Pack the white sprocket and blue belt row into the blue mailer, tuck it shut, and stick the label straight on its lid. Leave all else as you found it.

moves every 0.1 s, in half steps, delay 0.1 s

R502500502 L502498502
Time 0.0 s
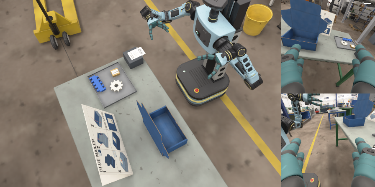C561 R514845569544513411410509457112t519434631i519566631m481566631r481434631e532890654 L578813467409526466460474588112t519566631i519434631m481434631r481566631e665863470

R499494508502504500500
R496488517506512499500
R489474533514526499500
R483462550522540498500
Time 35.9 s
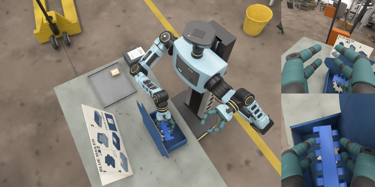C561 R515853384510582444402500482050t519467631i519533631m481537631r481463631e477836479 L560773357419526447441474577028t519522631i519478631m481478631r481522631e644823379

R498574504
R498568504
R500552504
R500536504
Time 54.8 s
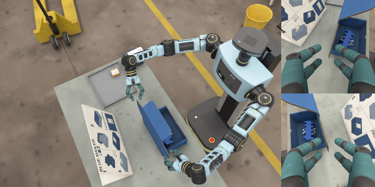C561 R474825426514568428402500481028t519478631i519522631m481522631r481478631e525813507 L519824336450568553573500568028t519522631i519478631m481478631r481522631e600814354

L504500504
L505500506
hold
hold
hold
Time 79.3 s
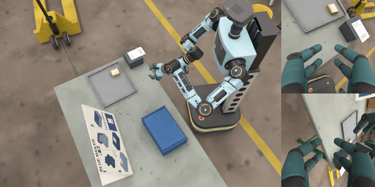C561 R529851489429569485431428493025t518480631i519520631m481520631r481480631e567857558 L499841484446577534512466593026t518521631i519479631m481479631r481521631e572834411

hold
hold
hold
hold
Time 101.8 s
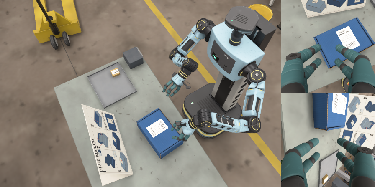C561 R523841441439564453449423461038t519473631i519527631m481527631r481473631e543855523 L529825368443582495490499599030t518523631i519477631m481477631r481523631e626819377

hold
hold
hold
hold
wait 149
done
